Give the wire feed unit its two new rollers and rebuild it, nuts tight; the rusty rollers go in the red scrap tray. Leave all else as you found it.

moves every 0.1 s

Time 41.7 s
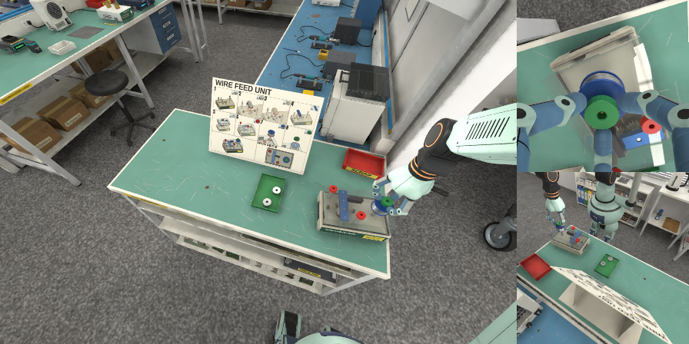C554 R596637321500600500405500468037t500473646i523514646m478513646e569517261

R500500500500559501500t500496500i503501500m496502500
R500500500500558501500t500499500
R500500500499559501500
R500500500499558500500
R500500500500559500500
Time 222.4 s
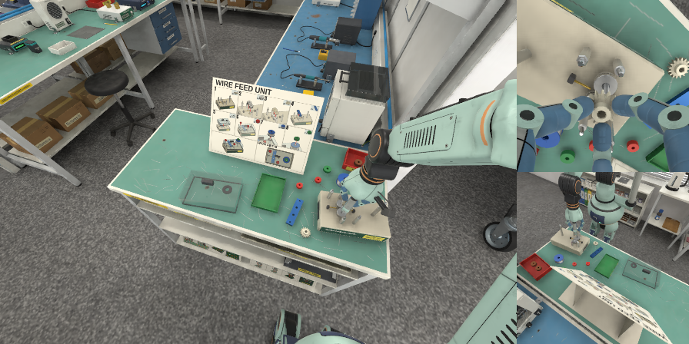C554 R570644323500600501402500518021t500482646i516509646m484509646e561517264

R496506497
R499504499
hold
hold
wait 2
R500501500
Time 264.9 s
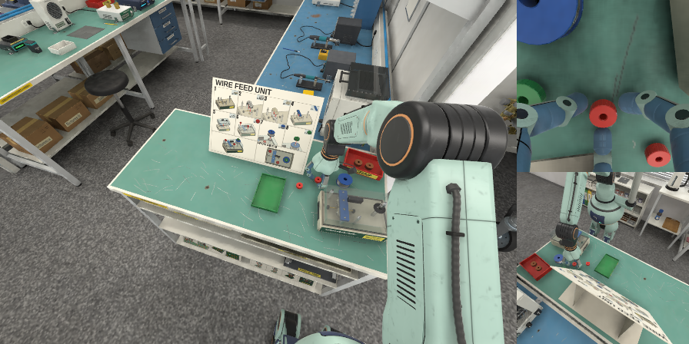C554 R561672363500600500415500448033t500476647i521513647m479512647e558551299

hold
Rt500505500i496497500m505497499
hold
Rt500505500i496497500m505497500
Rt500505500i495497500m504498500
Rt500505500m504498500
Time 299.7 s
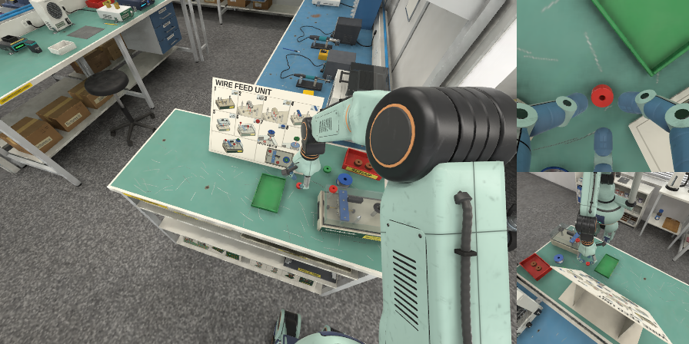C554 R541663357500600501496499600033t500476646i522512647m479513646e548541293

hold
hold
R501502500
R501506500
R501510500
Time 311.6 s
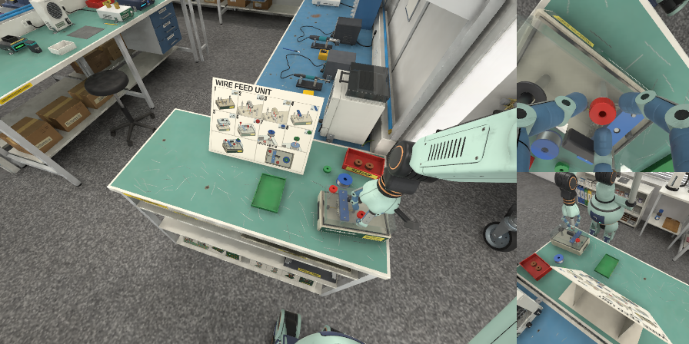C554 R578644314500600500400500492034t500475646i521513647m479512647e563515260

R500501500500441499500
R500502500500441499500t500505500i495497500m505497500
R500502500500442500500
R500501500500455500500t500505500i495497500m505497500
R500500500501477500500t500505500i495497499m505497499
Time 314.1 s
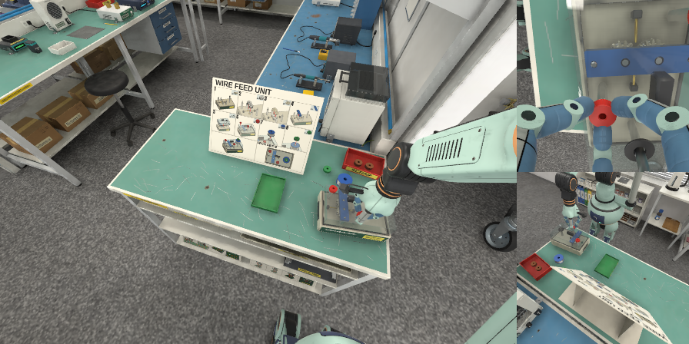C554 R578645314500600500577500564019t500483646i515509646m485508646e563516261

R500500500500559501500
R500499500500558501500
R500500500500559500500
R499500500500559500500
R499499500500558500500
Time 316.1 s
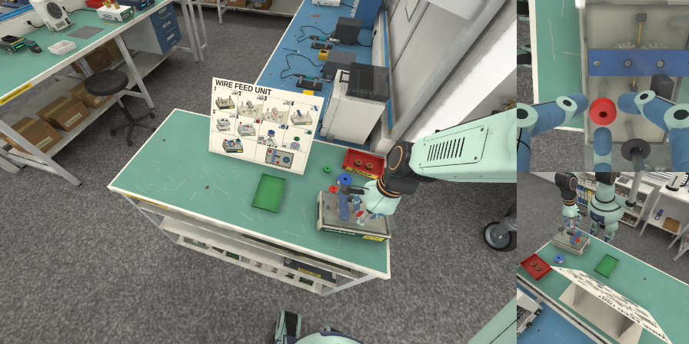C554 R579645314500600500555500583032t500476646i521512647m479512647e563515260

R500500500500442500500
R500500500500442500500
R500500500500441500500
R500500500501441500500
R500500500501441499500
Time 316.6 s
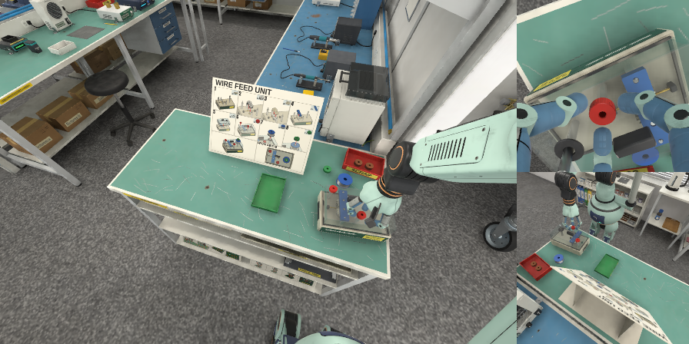C554 R579645314500600500449499586033t500476646i521512647m479512647e563515260

R500500500500441499500
R500500500500442499500
R500500500500442500500
R500500500500442500500
R500500500500441499500
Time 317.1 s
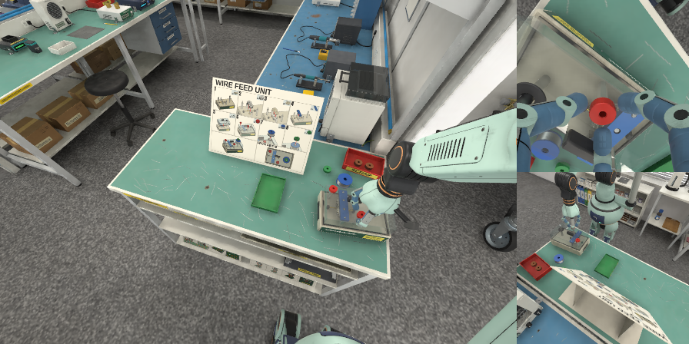C554 R579645314500600500400500492033t500476646i521512647m479512647e563515260

R500501500500440499500
R500502500500442500500t500505500i495497500m504498500
R500502500500441500500
R500501500500455500500m504498500
R500501500500478500500t500505500i495497500m504498500
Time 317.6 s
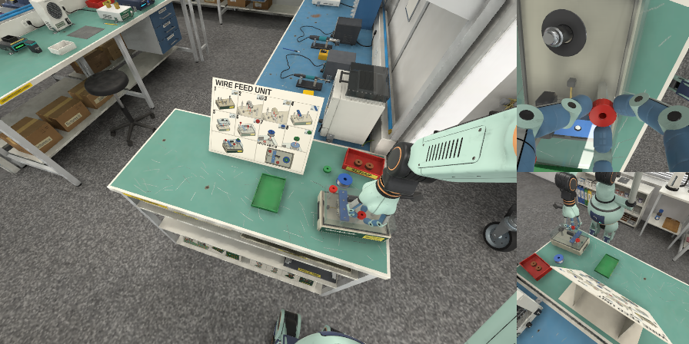C554 R579645314500600500449500414024t500480647i517510647m482510647e563516261

Rt500505500i497498500m504498500
R500500500t500499500i500499499m504498500
Rt500503498i495496497m504498498
R499500500500513500500t500508496i488493494m510494495
R500500500500537500500t500511495i487492493m511493493
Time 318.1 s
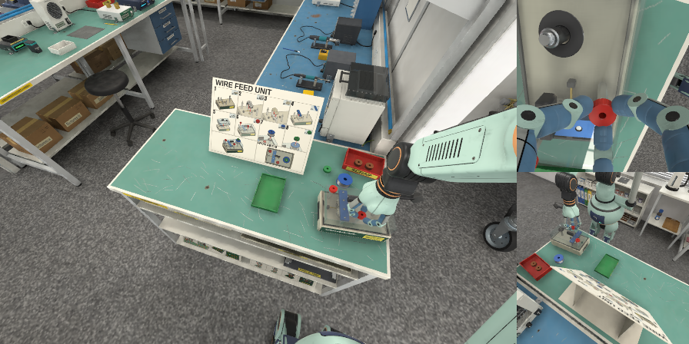C554 R578645314500600500438500422020t500482646i516508647m485509646e563516261

R500500500500553500500i486493493m511493494
R500500500500559500500
R500500500500560500500t500511495i485492492m512492493
R500500500500560500500t500512494i483491491m514491492
R500500500500558501500t500513494m514490491
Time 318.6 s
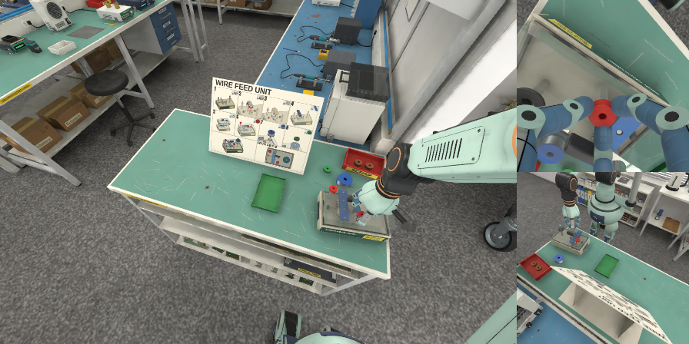C554 R578646314500600500402500520019t500482646i515508646m485509646e563516261

R500500500500558501500
R500500500500560500500
R500500500500559500500
R500500500500558501500
R500500500500558501500
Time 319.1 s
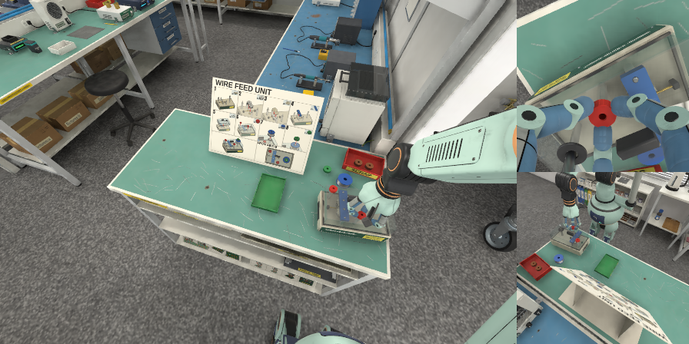C554 R578646314500600500475500597019t500482646i515508646m485509646e563516261

R500499500500559500500
R500499500500560500500
R500500500500560501500
R500500500500559501500
R500500500500558500500
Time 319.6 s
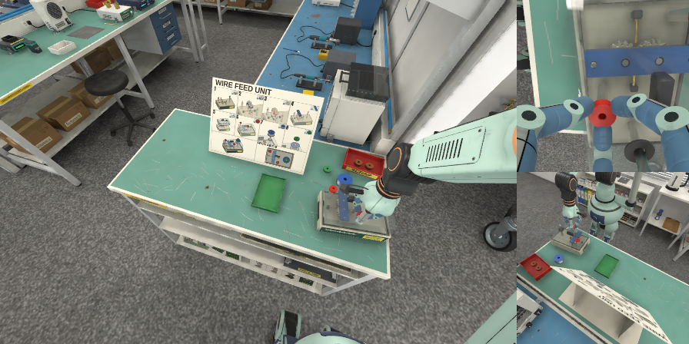C554 R579646314500600500576500564019t500482646i515508646m485509646e563516261

R499500500500559500500
R499499500500559501500
R500499500500559501500
R500500500500559500500
R500500500500559500500
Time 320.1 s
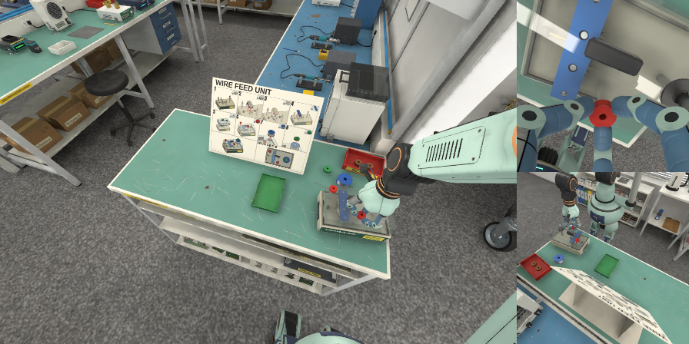C554 R579646314500600500591500460019t500483646i515509646m485509646e563516261

R500500500500557500500
R500500500500555500500
R499499500500542501500t500506497i491495496m508495496
R499499500500524501500t500501500i499500500m501500500
R500499500500496500500t500498500i502501500m498501500
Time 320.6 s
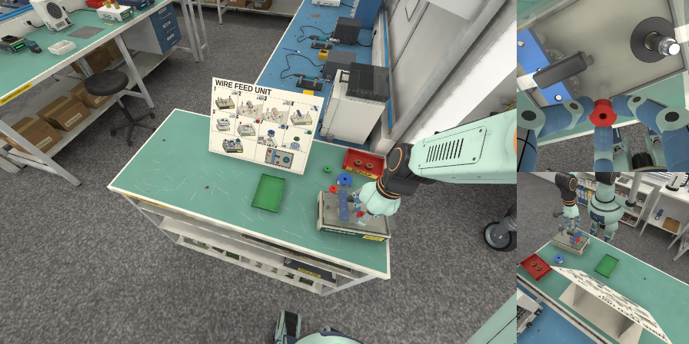C554 R578646314500600500542501409021t500482646i516509647m484510646e563516261

R500498500500465499500t500496500i503502500m496502500
R500498500500447499500t500494499i505503499m495502499
R500498500500443500500t500495500i505503499m495503500
R500499500500441500500i504502499m497501500
R500500500500440500500i502500500
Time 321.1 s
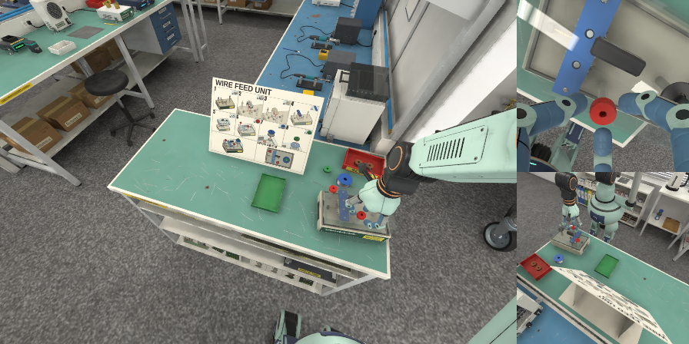C554 R578645314500600500599500487033t500475646i521513646m479512646e563515260

R500501500500441500500
R500500500500441500500
R500500500500441500500i499500500
R500500500500441499500
R500500500500441499500
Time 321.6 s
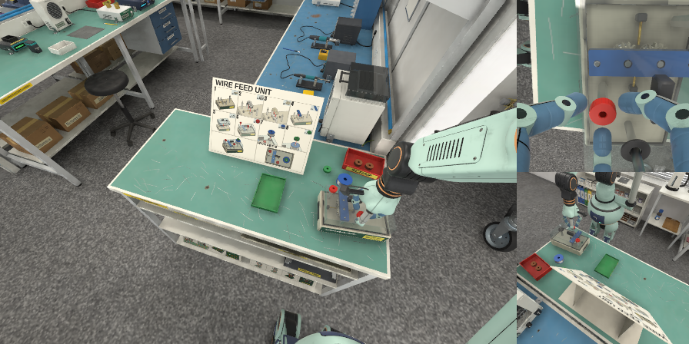C554 R578645314500600500556500583033t500475646i521512646m479512646e563515260

R500500500500442500500
R500500500500440500500
R500500500500441500500
R500500500500442500500
R500500500500441500500
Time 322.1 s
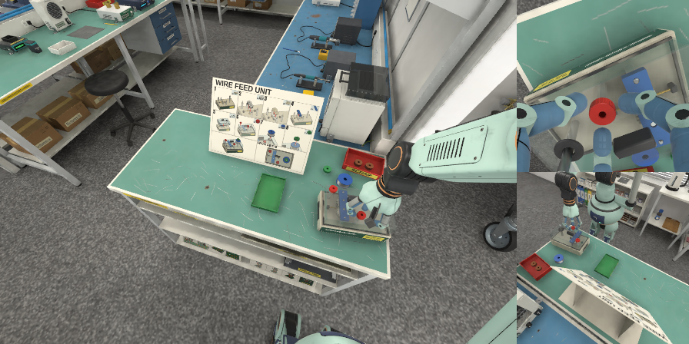C554 R579645314500600500449500586033t500475646i521512646m479512646e563515260

R500500500500442500500
R500500500500441499500
R500500500501442499500
R500500500500441500500
R500500500500441500500
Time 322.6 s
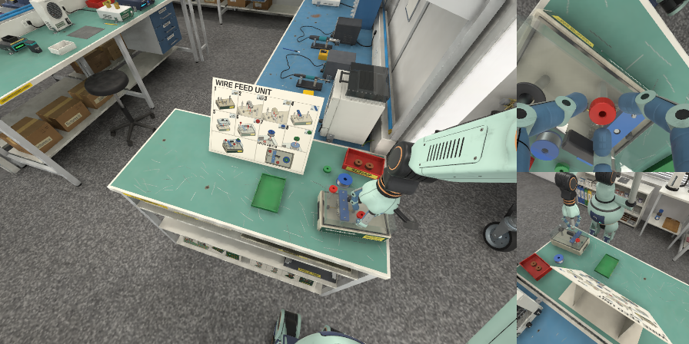C554 R579645314500600500400500492033t500475646i521512646m479512646e563515260

R500501500500441500500
R500502500500441499500t500504500i496498500m503499500
R500502500501440499500
R500501500500455500500t500505500
R500500500500478500500t500504500i496498500m503498500
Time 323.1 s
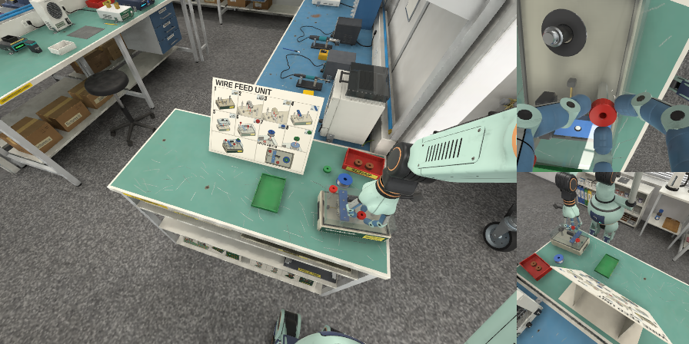C554 R579646314500600500447500416026t500479646i518511646m481511646e563516261

Rt500504500i496498500m503498500
Rt500505500i496497500
Rt500499500i501500500m503498501
R500501500500514500500m504498501
R500501500500537500500t500504498i495497498m503499499
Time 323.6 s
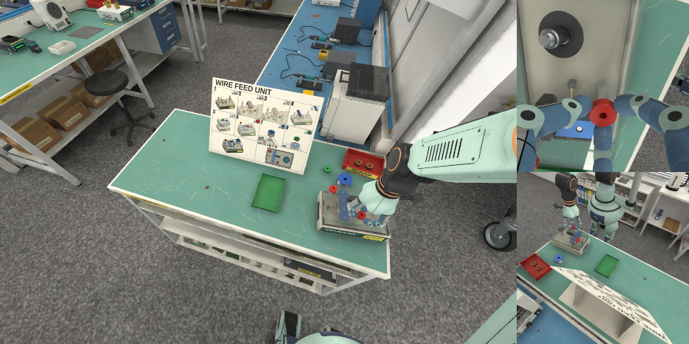C554 R578646314500600500437500422023t500480647i517510647m484509648e563516261

R500500500500553501500t500510496i488493495m508495495
R500500500500558501500t500515494i483490491m513491491
R500500500500558500500t500515493i482490490m514490490
R500500500500558500500t500514494m514490491
R500500500500559501500
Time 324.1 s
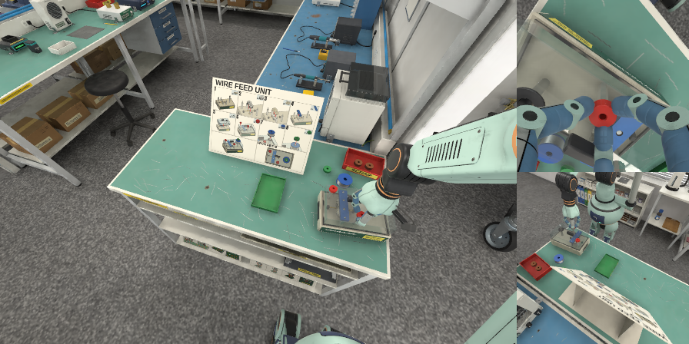C554 R579646314500600501402500521019t500483646i515509646m485509646e563516261

R500499500499560501500
R500499500499558500500m514491492
R500500500500559500500
R500500500500558500500
R500499500500559501500
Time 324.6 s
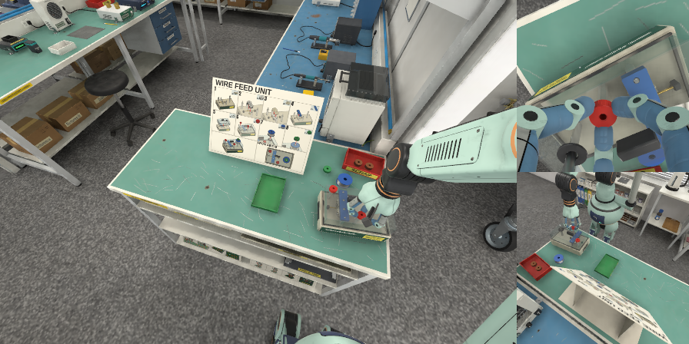C554 R579646314500600500476500597019t500483646i515509646m485509646e563516261

R500499500500560501500
R500500500500558500500
R500500500500559500500
R500499500500559500500
R500499500500560500500
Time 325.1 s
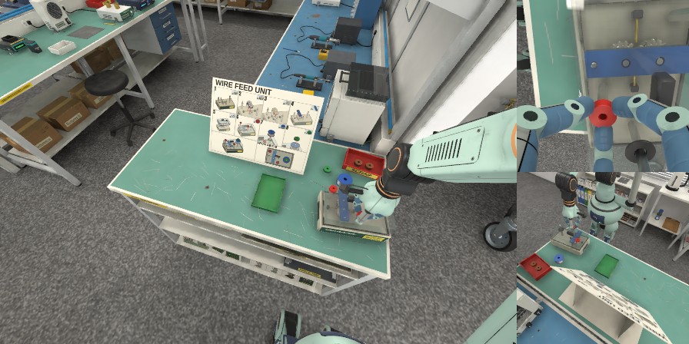C554 R579646314500600500576500564019t500483646i515509646m485509646e563516261

R500500500500559500500
R500500500500559500500
R500499500500558500500
R500499500500558500500
R500500500500559500500
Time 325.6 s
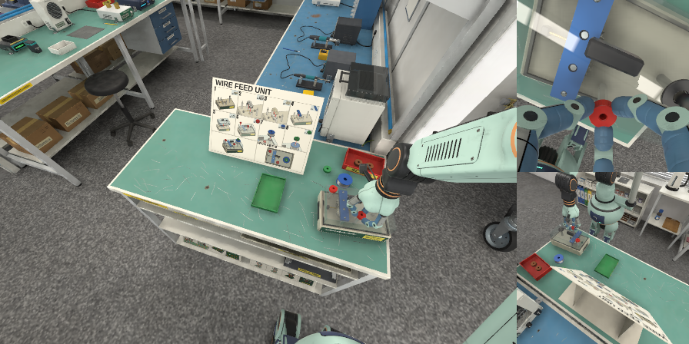C554 R579646314500600500591500459019t500483646i515509646m485509646e563516261

R500500500500557500500
R500499500500555500500t500514493i483491490m513491492
R500499500500543500500t500507497i491495496m507495497
R500499500500524500500t500500501i500499500m501500500
R500499500500497500500t500498500i502501500m498501500
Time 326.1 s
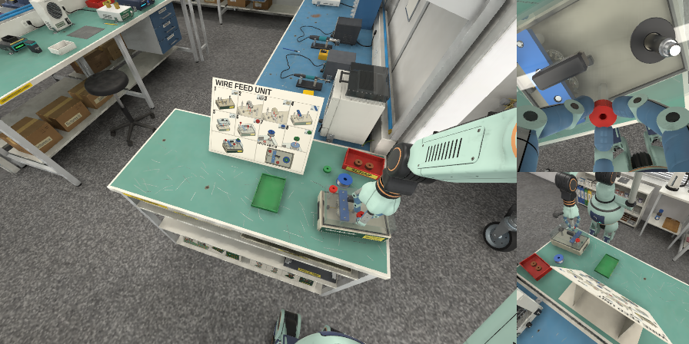C554 R579646314500600500542500409021t500482647i516510647m484510647e563516261

R500498500500466500500t500496500i504502500m497502500
R500498500500446500500t500494499i505502499m495503499
R500499500500441500500i505502500m495503500
R500500500500441500500i503501500m497501500
R500500499501442500500
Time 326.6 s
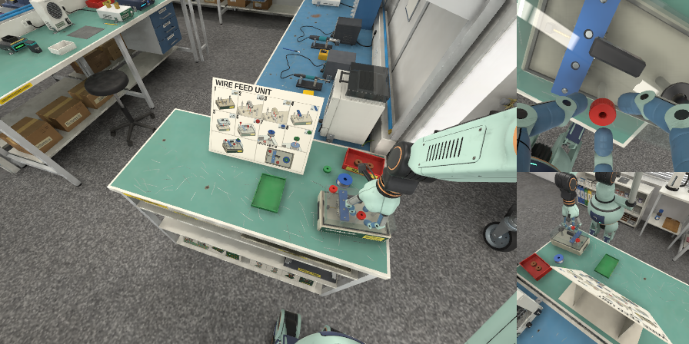C554 R579645314500600500599500486033t500476646i521512646m479513646e563516261

R500500499501440500500
R500500500500440500500
R500500501500441499500
R500500500500441499500
R500500500500441500500
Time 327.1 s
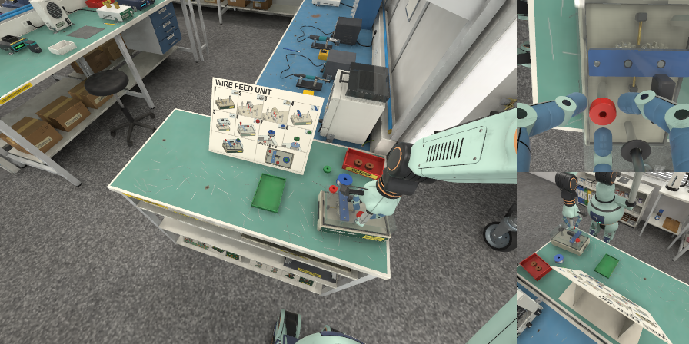C554 R579645314500600500555500584033t500475646i521512646m479513646e563515260

R500500500500442500500
R500500500500442500500
R499500500500440500500
R500500500500441499500
R500500500500442499500
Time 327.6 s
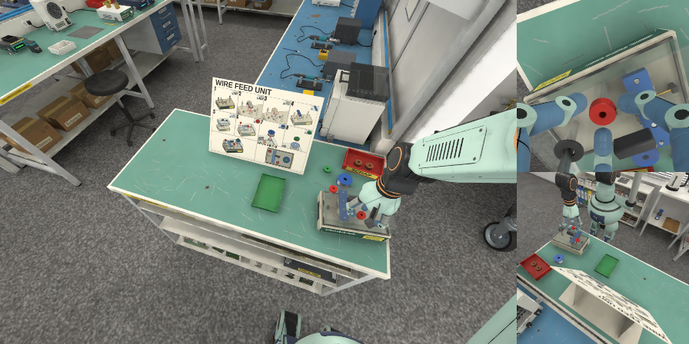C554 R579645314500600500449500586033t500475646i521512646m479513646e563516260

R500500500500442500500
R500500500500442500500
R500500500500442500500
R500500500500441500500
R500500500501441499500
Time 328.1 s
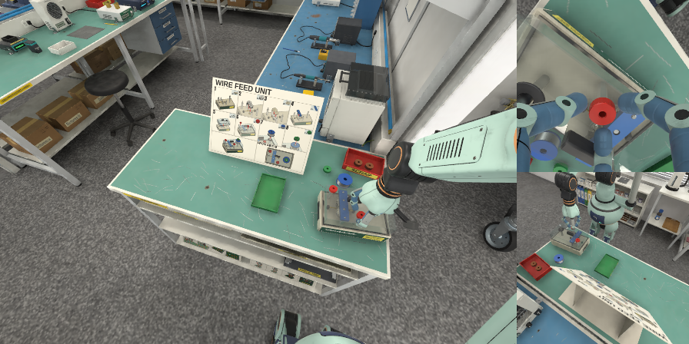C554 R579645314500600500400500492033t500475646i521512646m479513646e563516261

R500501500501442499500
R500502500500441500500t500505500i496498500m504498500
R500502500500441500500
R500501500500454500500i496498500m504498500
R500500500500478500500t500505500i496497500m504497500
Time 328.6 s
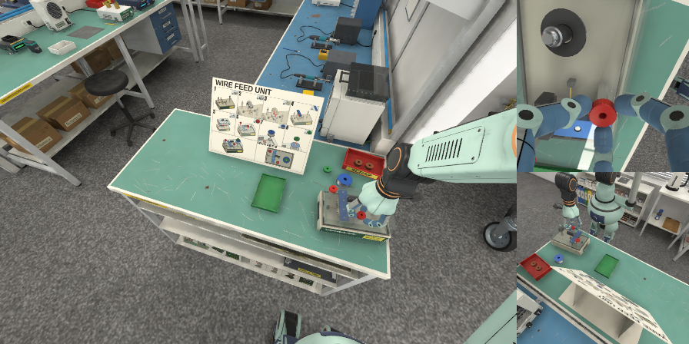C554 R578646314500600500449500414025t500480646i517510647m482511646e563516261

Rt500505500i496497500m504497500
Rt500500501i498499500
Rt500502499i498499499m501499499
R500500500500512500500t500509496i489493494m510494495
R500501500500534500500t500518491i479488487m520489488
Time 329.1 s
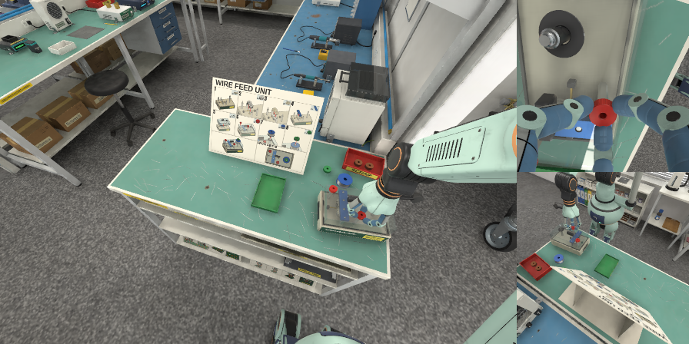C554 R579646314500600500439500421020t500482647i516509647m485509646e564516261

R500501500500549500500t500524486i471483479m527484480
R500500500500554500500i472484480
R500500500500554500500m526484481
R500499500500554500500
R500499500500554500500
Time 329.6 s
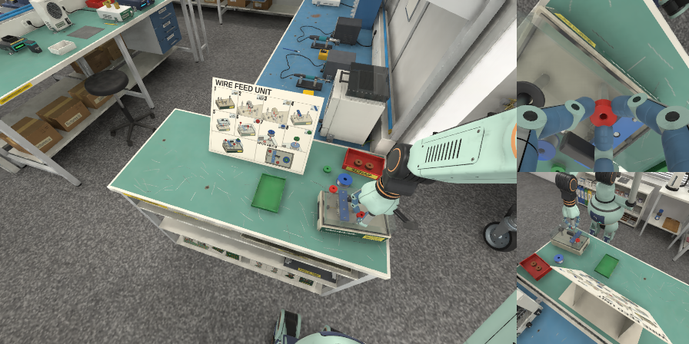C554 R579646314500600500401500511018t500483646i515508646m486509646e563516261

R499500500500554501500
R499500500500553501500
R500499500500554501500
R499499500500554500500
R499500500499555500500
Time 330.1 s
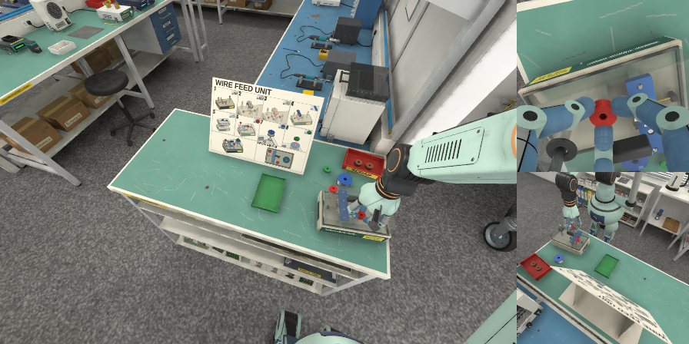C554 R579646314500600500448500585018t500483646i515508646m486509646e563516261

R500500500500554501500
R500499500500554501500
R499499500500554500500
R499500500500554500500i472485480m525483481
R500499500500550500500
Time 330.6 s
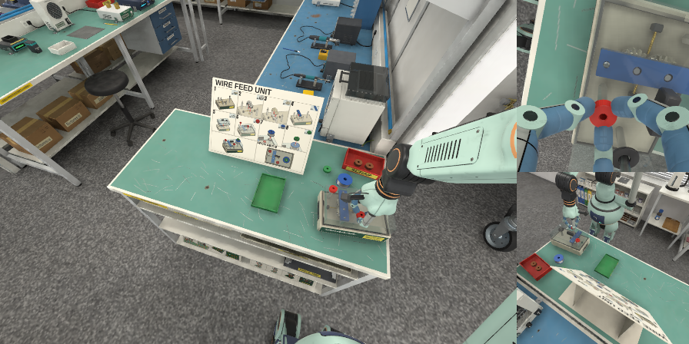C554 R578646314500600500546500589018t500484646i515509646m486509646e563516261

R500499500500540500500
R500500500500534500500
R500499500500533501500t500520489i475486483m523485484
R500499500500533501500t500517491i478487486m520487487
R500500500500532500500t500515492i480489488m518488489
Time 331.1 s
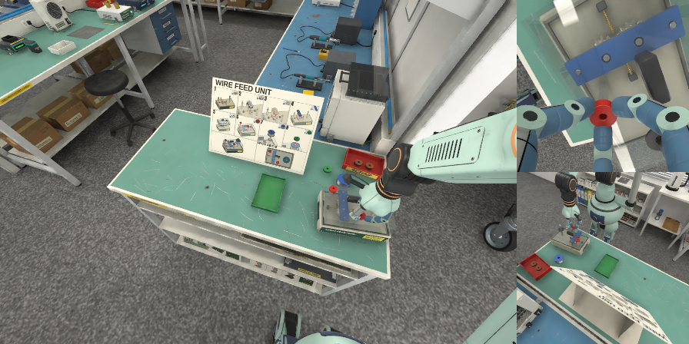C554 R579646314500600500595500532018t500483646i515509646m485509646e564516261

R500499500500533500500
R500499500500532500500t500516492
R500500500500533500500
R500500500500533500500
R500500500500533500500t500517491i479488486m520487487
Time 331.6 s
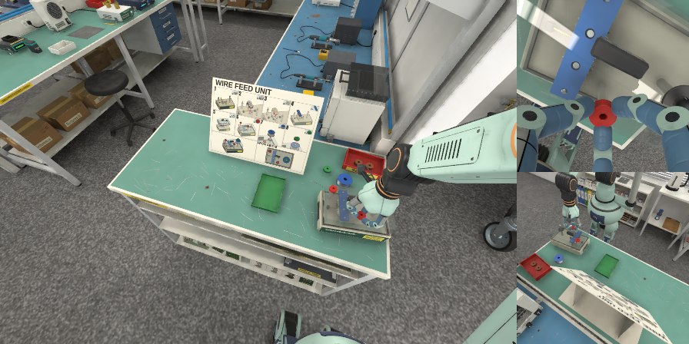C554 R579646314500600500596500471018t500483646i515509646m485508646e564516261

R500500500500533500500t500516492i480489488m518488488
R500499500500532500500
R500499500500532500500
R500500500500533500500
R500500500500533500500
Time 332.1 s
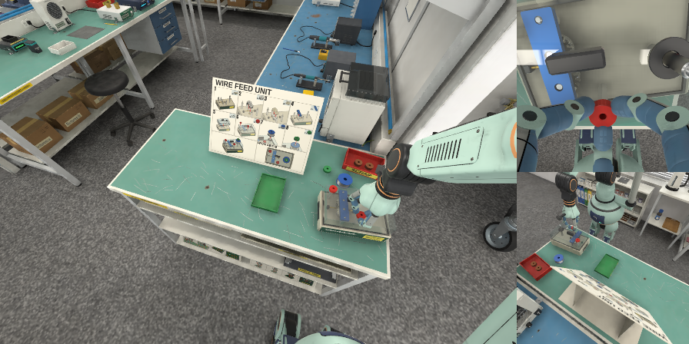C554 R579646314500600500561500421018t500483646i515508646m486509646e564516261

R500499500500533500500
R500500500500533500500
R500500500500531500500t500518490i476489485m520485486
R500499500500528500500t500521489i473488483m522483484
R500500500500520500500t500523487i470487480m523481482
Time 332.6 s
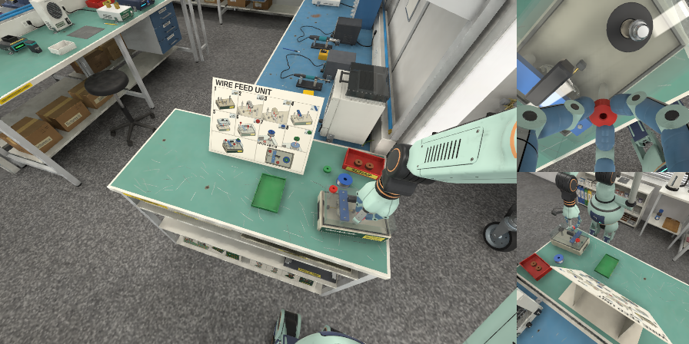C554 R578646314500600500513500401018t500483646i516507646m487510645e563516261

R500500500500510500500i470488480
Rm522480482
R500500500500499500500i469489480
hold
hold
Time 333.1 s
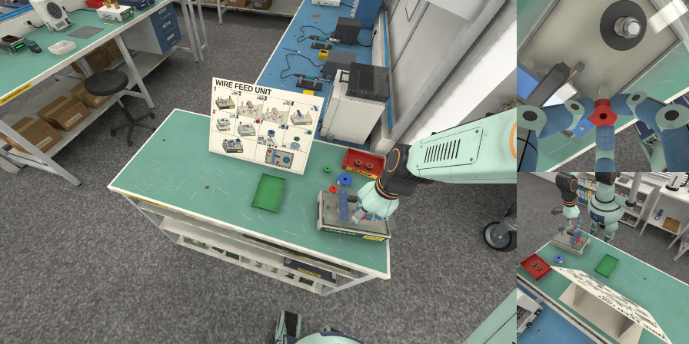C554 R578646314500600500506500400018t500483646i516507646m487510645e563516261

hold
Ri469490480m521479482
Rt500515493i479492489m516487490
Rt500504498i494498498m504496498
Rt500498500i501501500m499501500
Rt500496500i503502500m497502500
Rt500495500i504503500m495502500
Rt500495500i504504500m493501500
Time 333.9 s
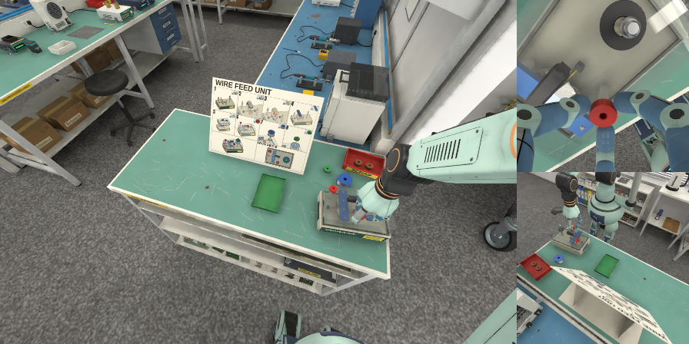C554 R578646314500600500506500400027t500478646i520509647m484512646e563516261

Ri502504500
Rm497500501
Rm499500501
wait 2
R500492500
R500482501500499500500
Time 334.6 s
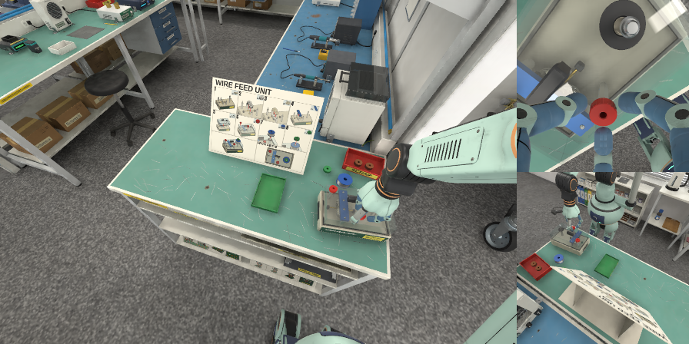C554 R578645314500600500506500400033t500475646i521512647m479513647e563515260

R501474508500493500500
R502470518500484500500t500494500i505503500m494503500
R505477533500469500500t500483500i515509500m484509500
R507489545500456500500m485508500
R507501551500450500500
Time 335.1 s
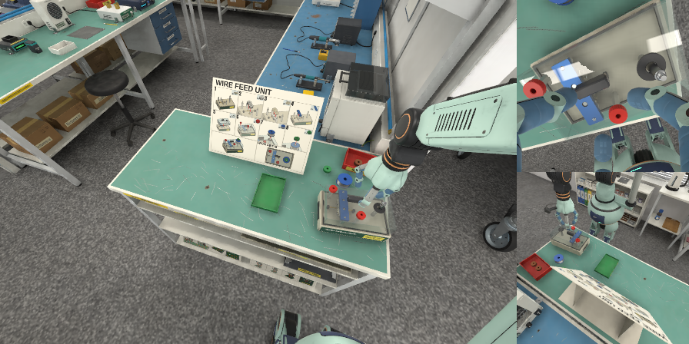C554 R581633328500600500549500413058t500462647i532518647m468519647e563516262

R507510551500447500500t500496500
R507518548500447500500
R507524545501447500500
R506531540502447500500
R505537535502446500500
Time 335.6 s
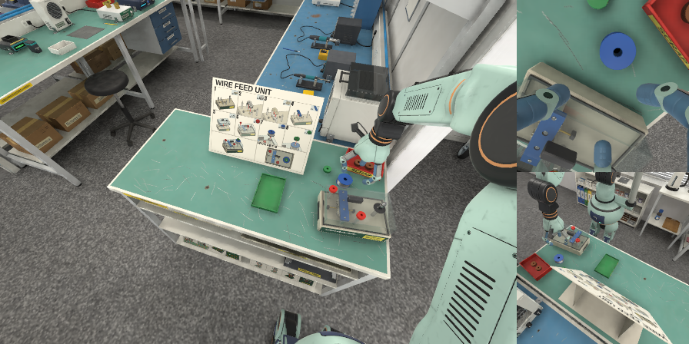C554 R584643353500600499600500494068t500458647i536521647m464521647e567533283

R504538526501448499500
R503536516501452499500
R501526507501464500500
R500515502501479500500
R500507500501490500500
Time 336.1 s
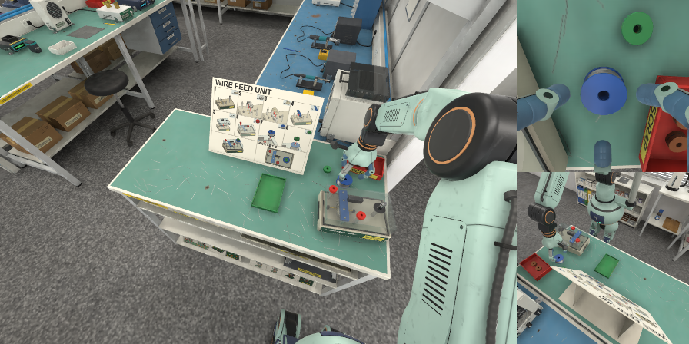C554 R586659361500600500577500564068t500458647i536521647m464521647e569545293

R500504500
hold
R500501500
hold
hold
R501503500
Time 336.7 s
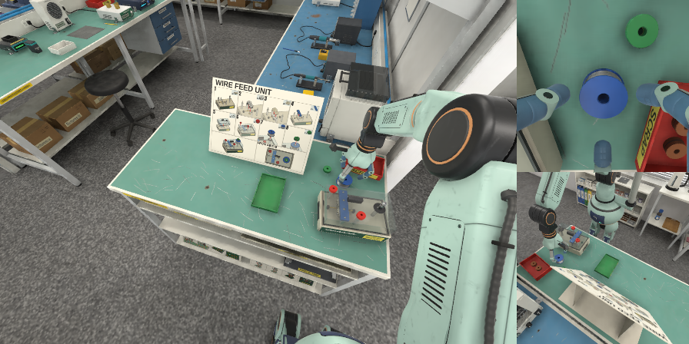C554 R586660361500600500575500566068t500458647i536521647m464521647e569546293

R501508500
R501513500
R501516500
R501517500
R501516500
